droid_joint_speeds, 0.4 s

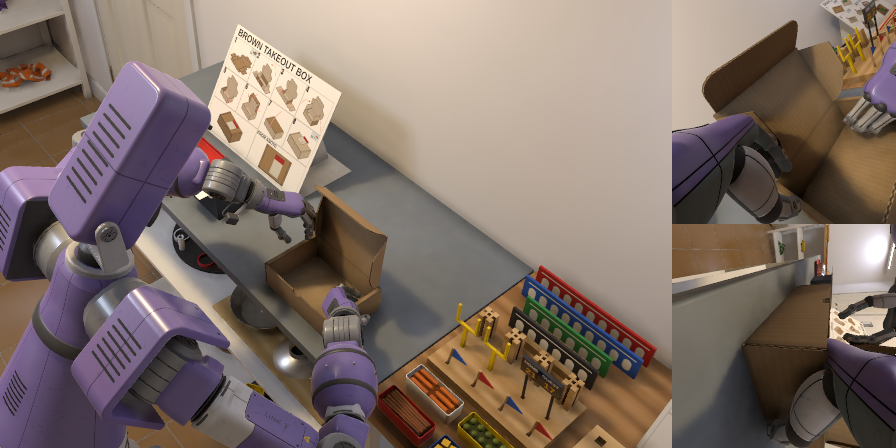R joints 58 49 -60 109 47 -28 -53, 528 -95 20, 76 3 -64, -3 100 0, 28, tips 15 25 125, 21 67 125, 4 69 125, -13 69 121. L joints 82 54 -72 119 42 -50 41, 515 100 106, 21 -12 -97, -83 50 -24, 30, tips 15 -25 125, 21 -69 126, 4 -70 126, -12 -70 122. Torso joints 470. Base. Camera -172 -847 1272, 46 55 -69, 77 -63 1

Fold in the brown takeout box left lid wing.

[0.00, 0.00, 0.00, 0.00, 0.00, 0.00, 0.00, 0.64, 0.000, 0.000, 0.000, 0.002, 0.006, 0.001, 0.000, 0.000, 0.000, 0.000, 0.000, 0.000, 0.21, 0.23, -0.19, -0.22, 1.23, 0.50, -1.46, 0.68, 0.000, 0.000, 0.000, 0.000, 0.000, 0.000, 0.000, 0.000, 0.000, 0.000, 0.000, 0.000, 0.000, 0.000, 0.000, 0.000]
